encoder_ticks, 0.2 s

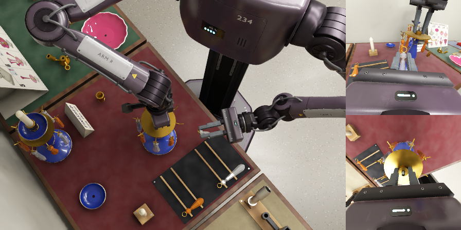R joints 90 33 -114 124 -71 -13 47, 322 -104 231, 0 -1 -100, -74 -67 0, 25. L joints 1 54 -85 105 38 24 -150, 282 39 180, 61 -79 -10, -78 -62 7, 17. Torso joints 918. Base. Camera 656 92 1387, -30 -13 -95, -44 90 2
3077,2419,757,3463,1245,1900,2585,25,2055,2663,1082,3246,2475,2317,346,17,918,0,0,2048

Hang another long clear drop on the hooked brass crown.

3077,2419,757,3464,1245,1901,2585,0,2058,2619,1078,3193,2494,2427,336,0,918,0,0,2048
